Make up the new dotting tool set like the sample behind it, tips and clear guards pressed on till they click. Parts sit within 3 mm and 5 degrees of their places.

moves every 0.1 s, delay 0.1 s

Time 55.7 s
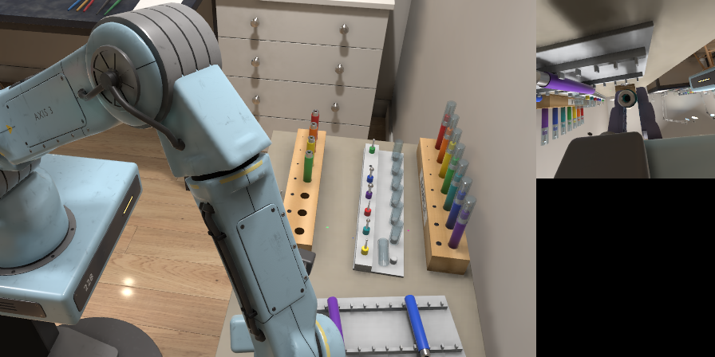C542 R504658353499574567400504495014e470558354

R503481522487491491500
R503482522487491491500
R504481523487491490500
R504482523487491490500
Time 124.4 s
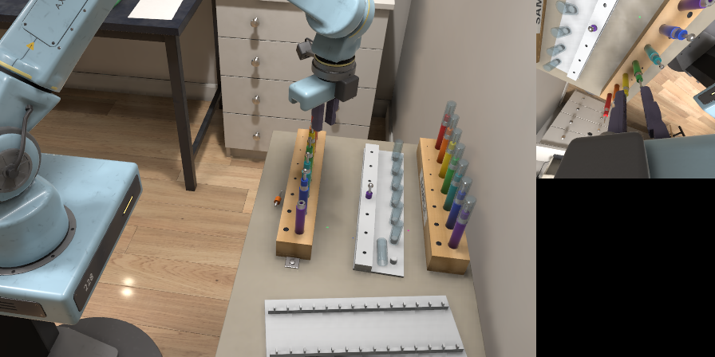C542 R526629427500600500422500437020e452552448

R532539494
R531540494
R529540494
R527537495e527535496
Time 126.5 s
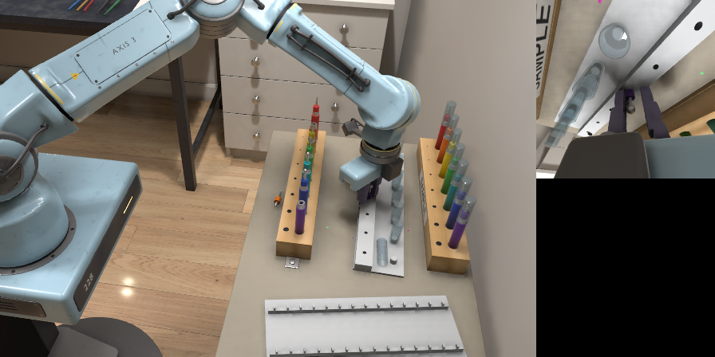C542 R545664422500600500422500437020e474580444

hold
R500500500
hold
hold
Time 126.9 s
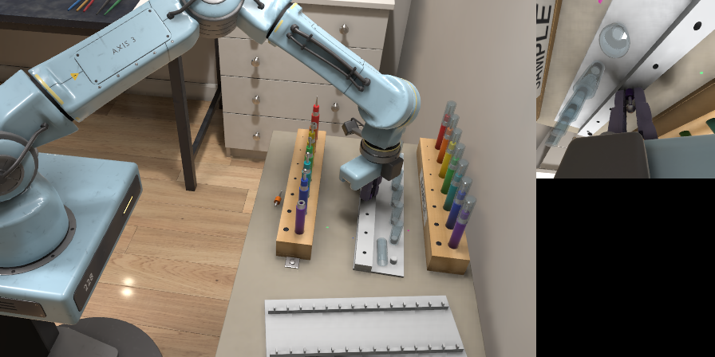C542 R545664422500600500422500437011e474580444

hold
hold
hold
R500490500
R500478500
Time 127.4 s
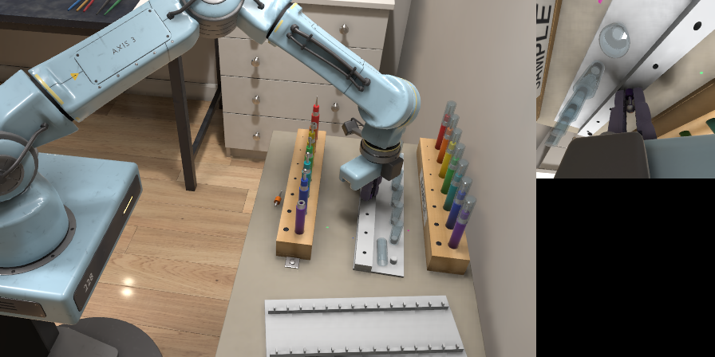C542 R545663422500600500422500437011e474580444

R499465499
R498459498e490478497
R491456493e486473497
R483459486e483469496
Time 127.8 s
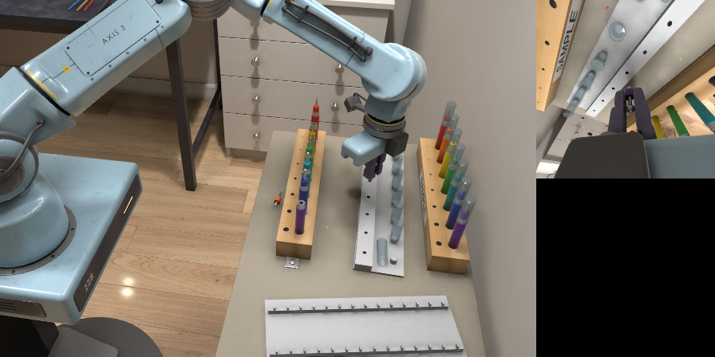C542 R544648422500600500422500437011e471572443

R473465478
R466474473
R461483470
R459492468
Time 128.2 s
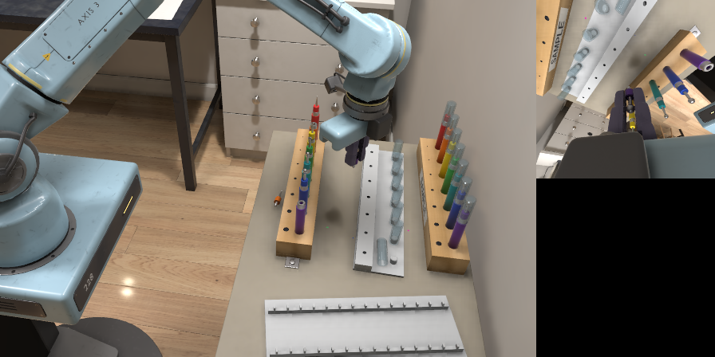C542 R531634412500600501422501437011e462557441

R460502468
R462509470e488485494
R471510477
R480507484
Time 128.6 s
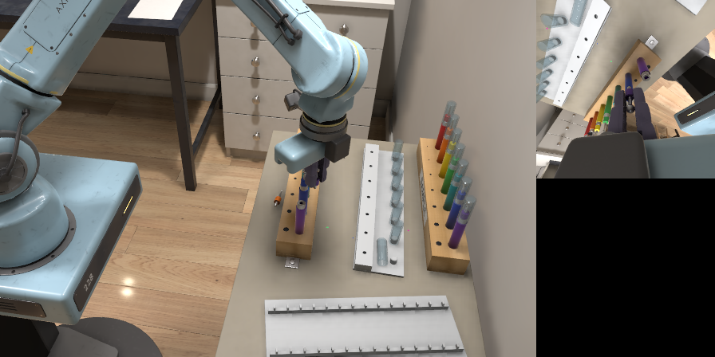C542 R514635399500600501422501437011e454547437

R490503491
R497501498
hold
hold
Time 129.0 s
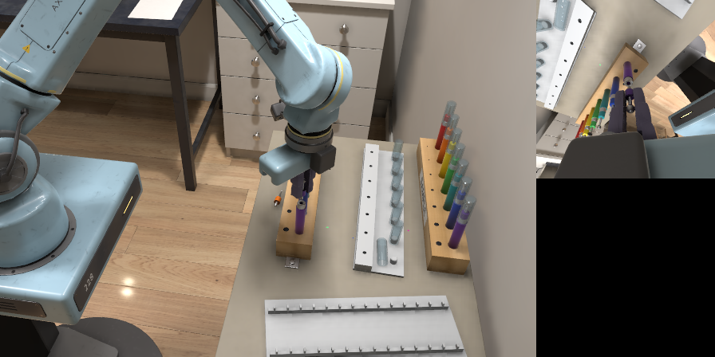C542 R510637396500600500422500437011e453545436

R500503500
R500505500
R500506500
R500507500
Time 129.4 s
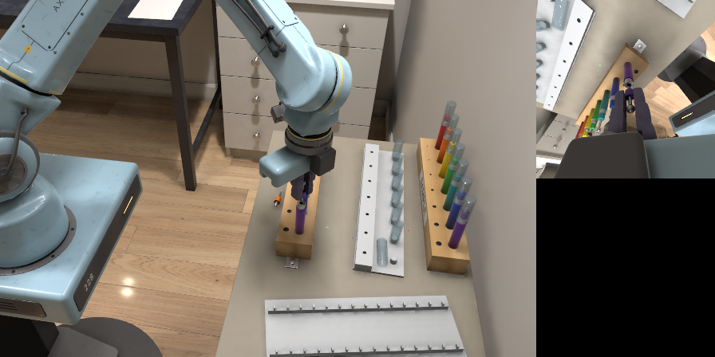C542 R510638396500600500422500437011e454545436

R500508500
R500509500
R500510500
R500510501
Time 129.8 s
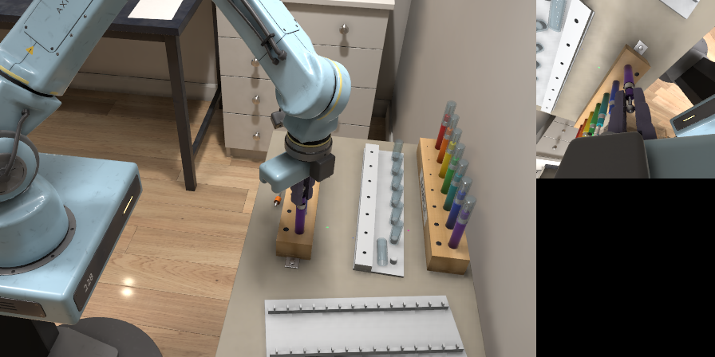C542 R511641396500600500422500437011e455547436

R500508501
R500506500
R500503500
R500500500
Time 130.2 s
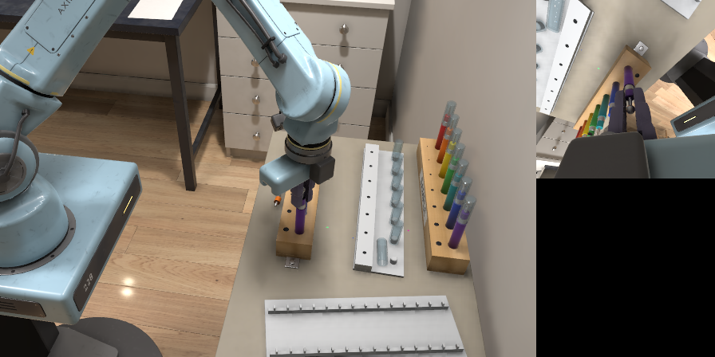C542 R511642396500600500422500438011e456547436

R500499501
hold
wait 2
R501500501500500500510
R501500501500500500509
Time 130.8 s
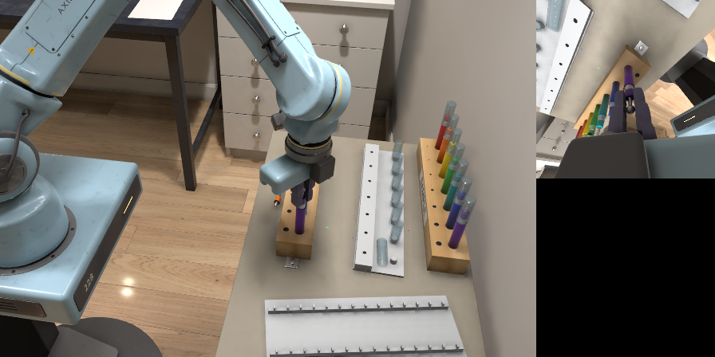C542 R511642396500600500422500437011e456547436

R501500501
hold
hold
hold
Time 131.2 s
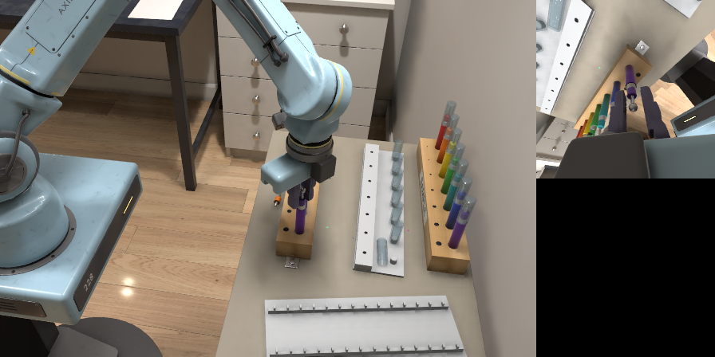C542 R511642396500600500422500437020e456547437

hold
hold
hold
hold
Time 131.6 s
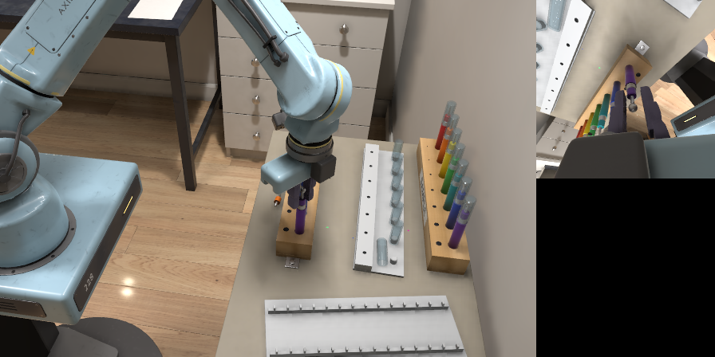C542 R511642396500600500422500437020e456547436

hold
R500491500
R500482500
R500474500
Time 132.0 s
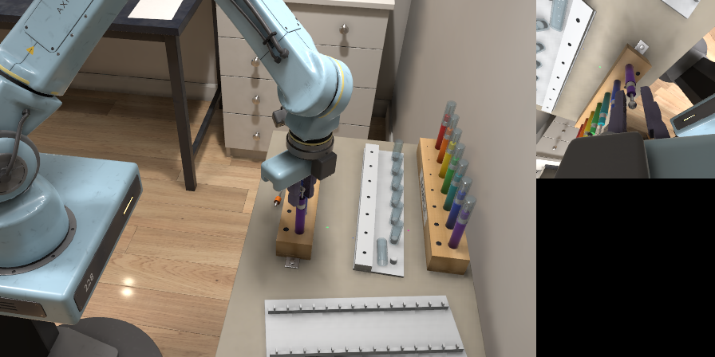C542 R511638396500600500422500437020e454545436

R503471500500500500506
R513473501e497497498
R526481502
R536499502
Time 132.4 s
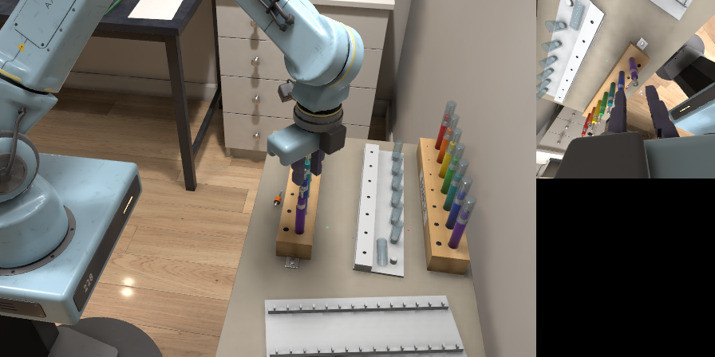C542 R515627396500600500422500437026e451543435

R541516501
R541527502
R538531503
R537533502
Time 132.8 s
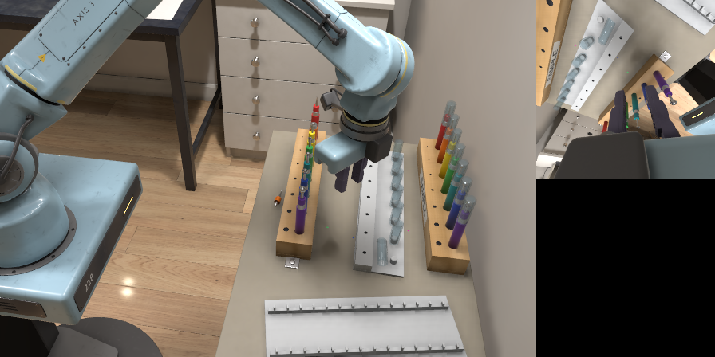C542 R534636397500600500422500437026e467557432

R537534502
R535532502e528539494
R533529502
R525523502
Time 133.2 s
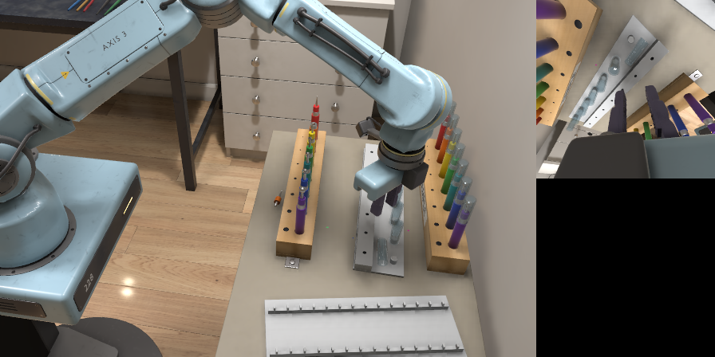C542 R550649398499600500422499437026e479573429

R517516501
R508507501
hold
R500500500
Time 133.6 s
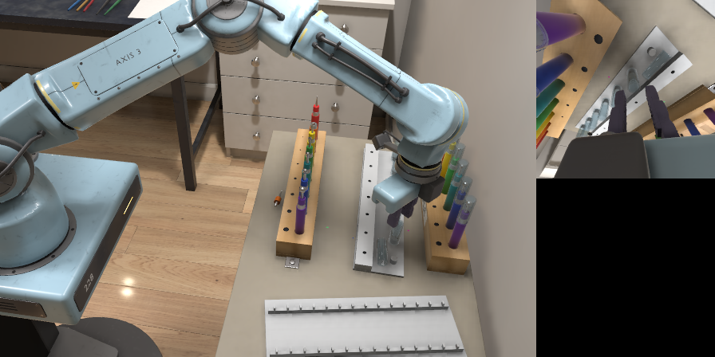C542 R554653398500600500422500437026e482578427

hold
R500501500
R499506500
R499511500
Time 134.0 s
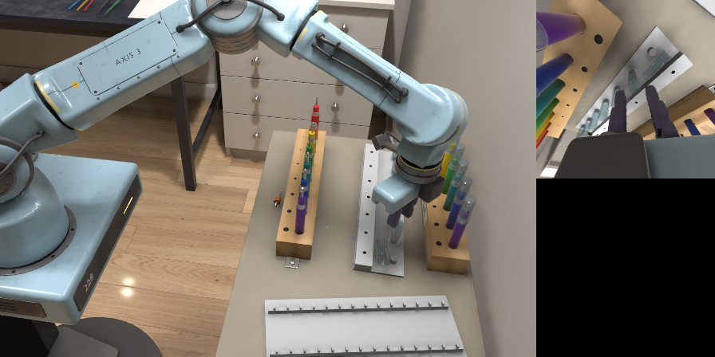C542 R554654398500600500422500437026e482578427

R500513500
R500513500
R499512500
R499509500
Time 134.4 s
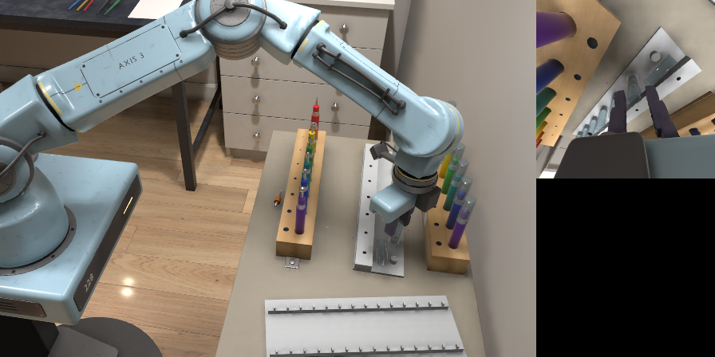C542 R554659398500600500422500437026e483581428

R499504499
R499501499
R499500499
hold
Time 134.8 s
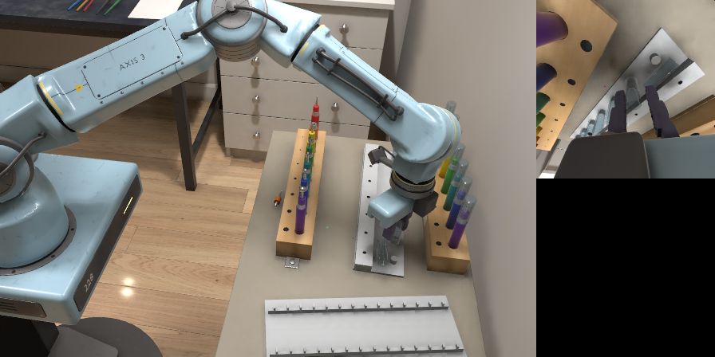C542 R553661398500600500422500437026e484581428

hold
R500500500500500500474
hold
hold
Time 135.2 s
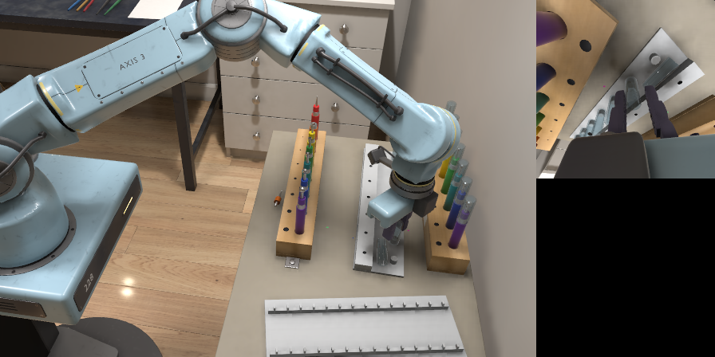C542 R553661398500600500422500437021e484581428

hold
hold
hold
R500490500
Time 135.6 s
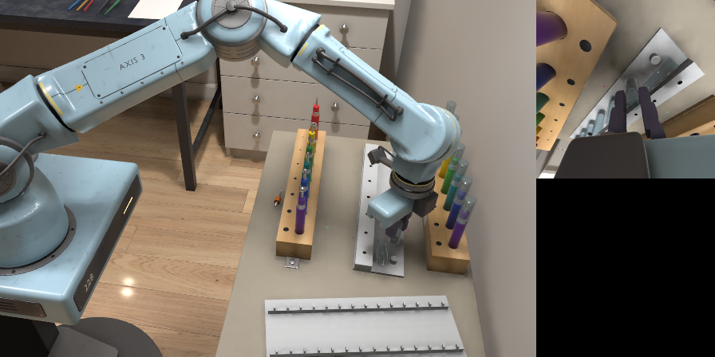C542 R553661398500600500422500437017e484581428

R500478500
R499466500
R497459500e491479500
R490455500
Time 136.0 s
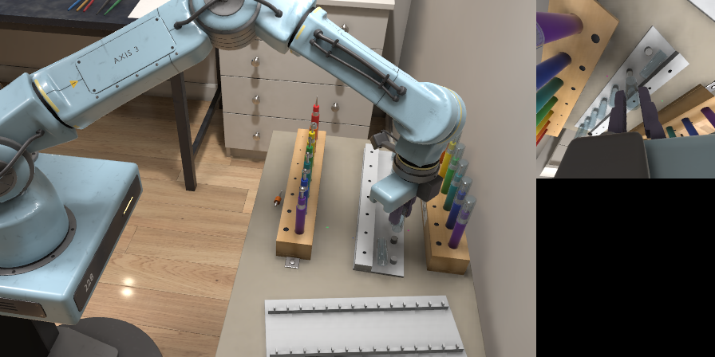C542 R553650398500600500422500437017e482576427

R480457499
R469462498
R460469498
R453476498e464464512
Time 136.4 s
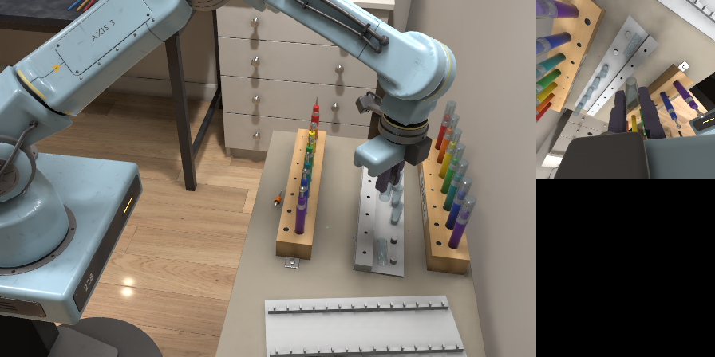C542 R540631397500600500422501437017e469557430

R450482498
R450489498
R451495498
R461499498
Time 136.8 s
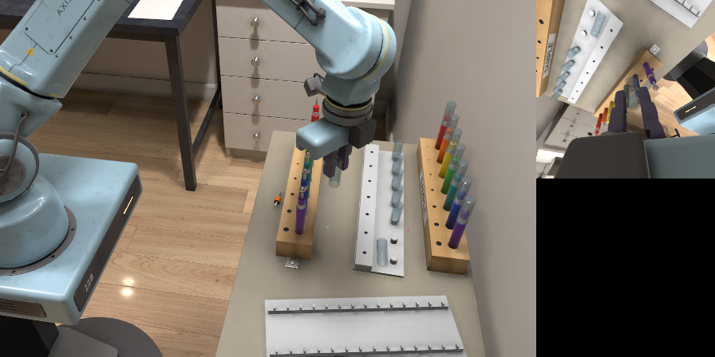C542 R521626397501600501422501437017e457546433

R474500499
R487500499
hold
hold
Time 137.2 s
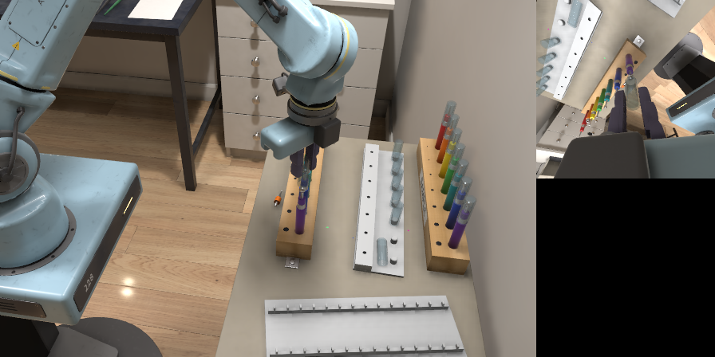C542 R511626396500600501422500437017e448540434

hold
R500503500e502503504
R500506500
R500509501
R500510500
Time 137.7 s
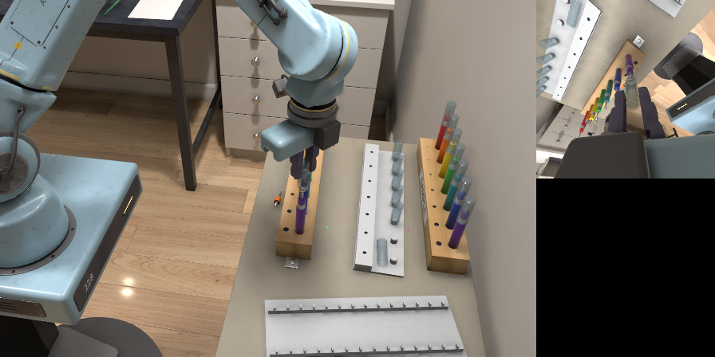C542 R511627396500600500422500437017e449541435

R500511500
R500511500
R500510500
R500509500
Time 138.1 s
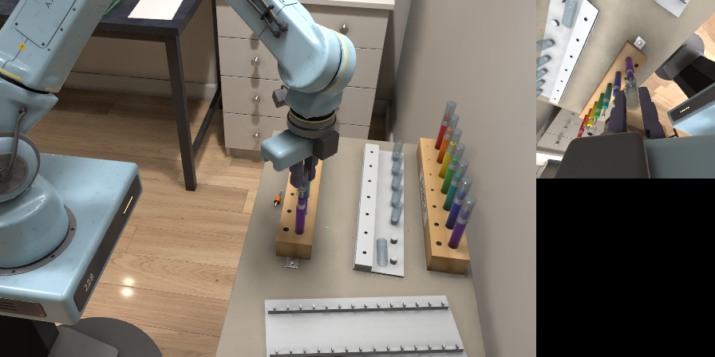C542 R511631396500600500422500437017e451543435

R500508500
R500508500
R500510500
R500511500
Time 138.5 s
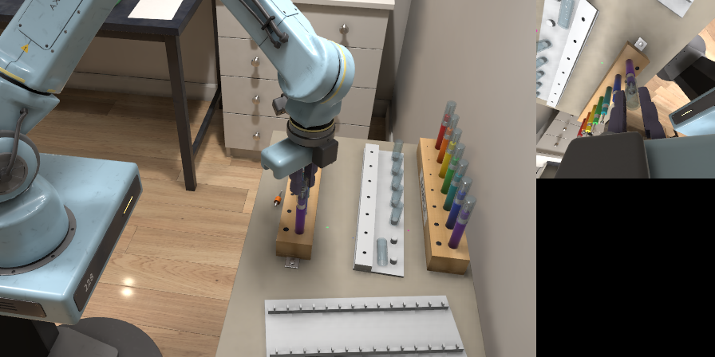C542 R511635396500600500422500437017e453544436

R500509500
R500506500
R500506501
hold
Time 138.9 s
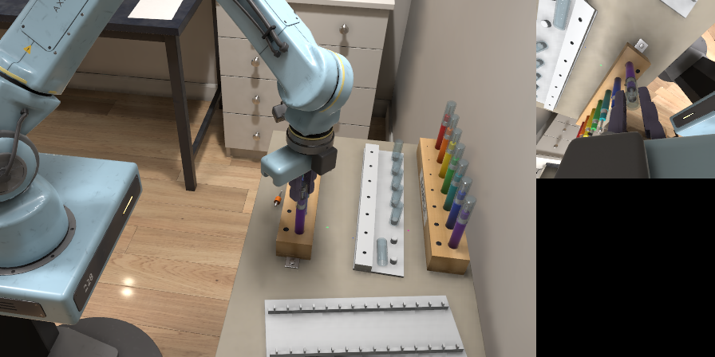C542 R511638396500600500422500438017e454545436

R500504501
R500502500
R500501500
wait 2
R501501501500500500510
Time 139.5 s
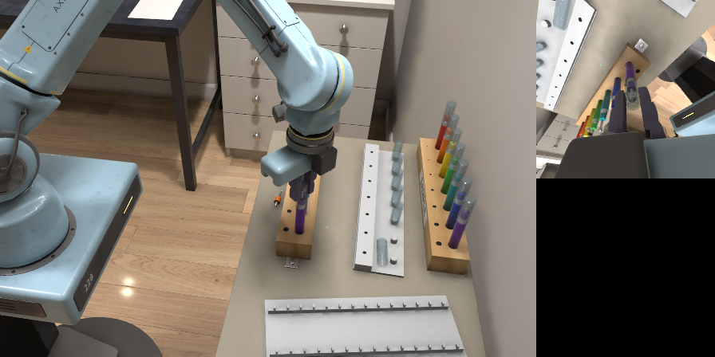C542 R511638396500600500422500437017e454545436

R502501502500500500509
hold
hold
hold
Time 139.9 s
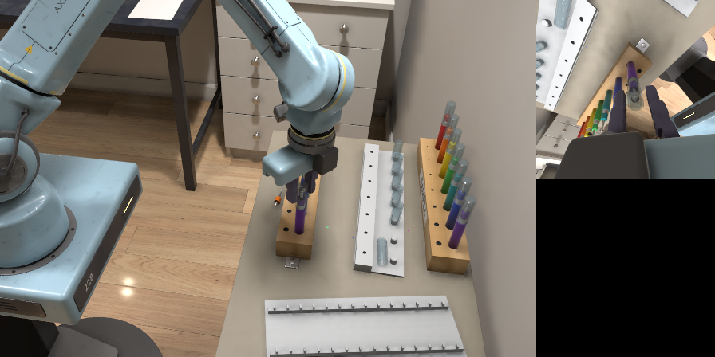C542 R511638397500600500422500438026e454546436

hold
hold
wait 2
R500491500
R500482500
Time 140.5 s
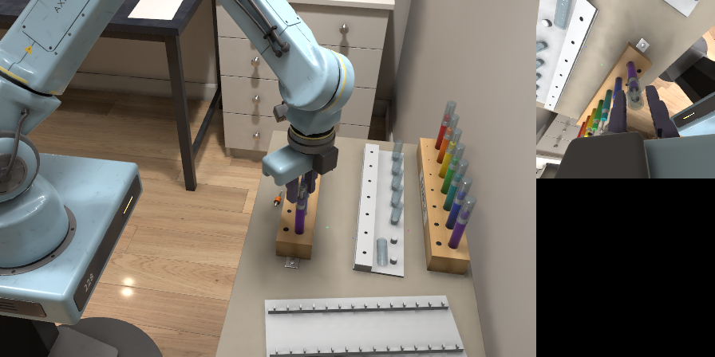C542 R512637397500600500422500437026e453545436

R501473500e489491499
R506470501
R520477506
R534490510
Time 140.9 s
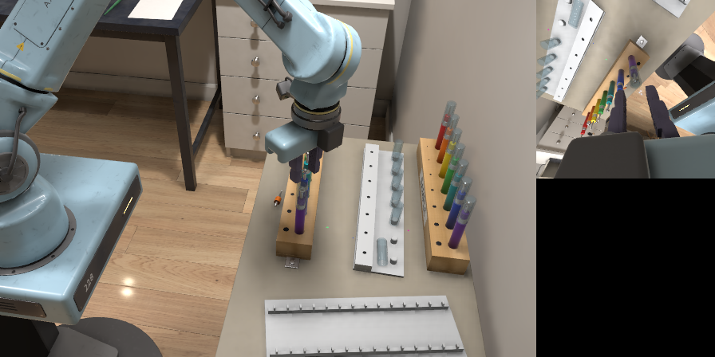C542 R513626397500600500422500438026e450542435

R540508513
R539521512
R538529511
R537533511
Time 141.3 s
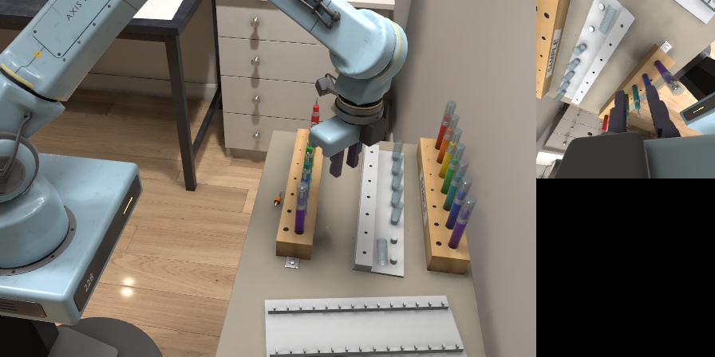C542 R530630402500600500422500437026e460551435

R536533511
R536533511e529540499
R535532510e527540497
R533530509e524538494
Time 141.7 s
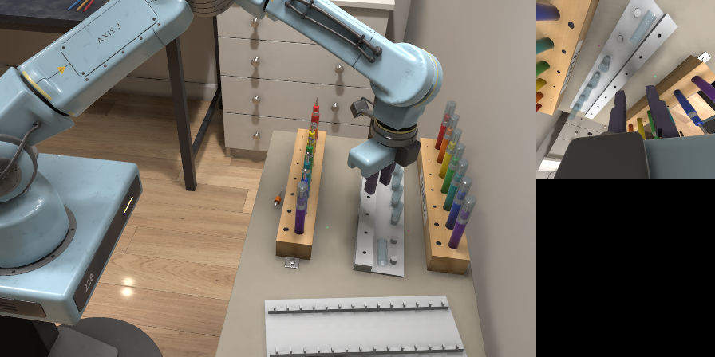C542 R548646408499600500422499437026e476571434

R525523507
R516516505
R508507503
hold
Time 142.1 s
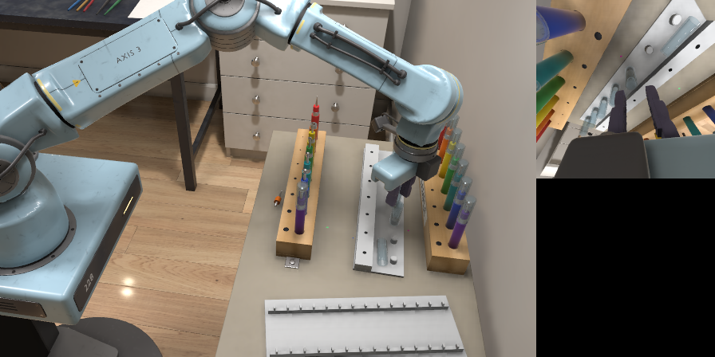C542 R556653410500600500422500437026e481580432

hold
R500500499
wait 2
R500506500
R500512500
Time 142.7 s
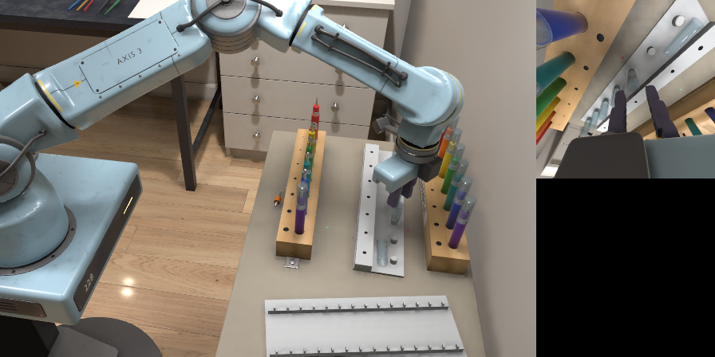C542 R556653410500600500422500437026e481580432

R500515500
R500514499
R499512499
R499509500
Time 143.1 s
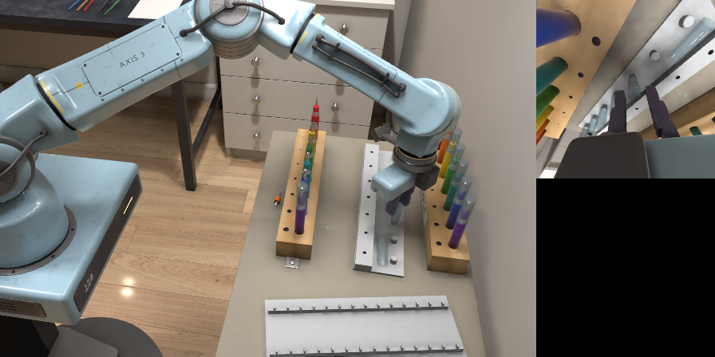C542 R556658410500600500422500437026e482583432

R499505500
R499502499
hold
hold
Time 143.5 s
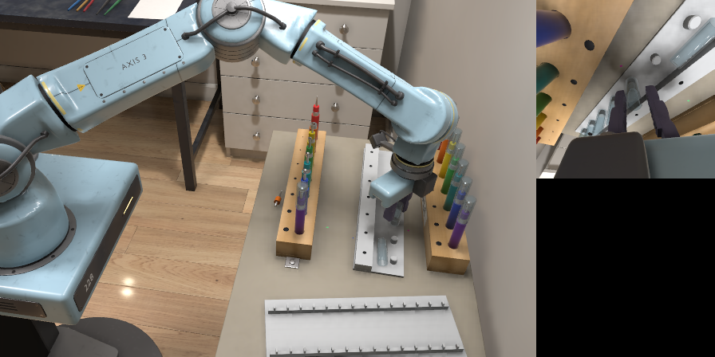C542 R556661409500600500422500437026e483584432

R500500500500500500474
hold
hold
hold
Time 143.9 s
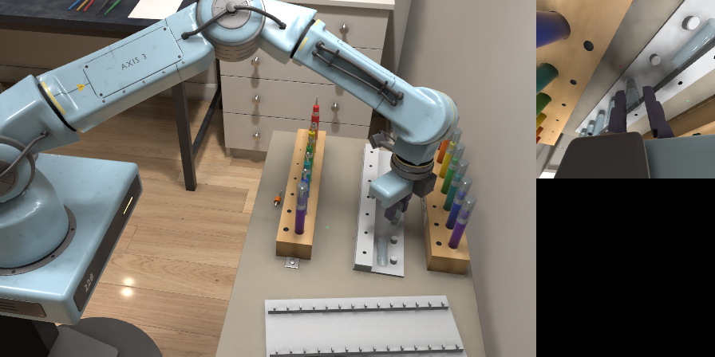C542 R556661409500600500422500437018e483584432

hold
hold
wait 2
R500489500
R500478500
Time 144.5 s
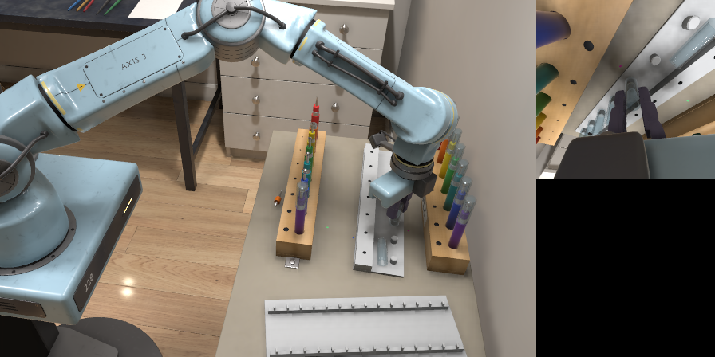C542 R556661409500600500422500437017e483584432

R499466500
R497459500
R489455499e486473503
R480457499
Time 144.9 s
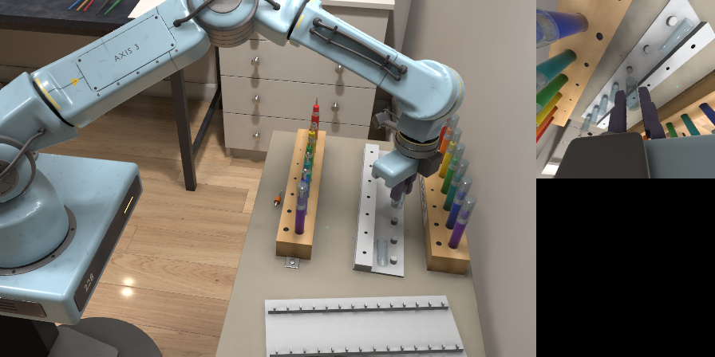C542 R554645409500600500422500437017e478573432

R469463499
R459469498
R452476498
R450483497
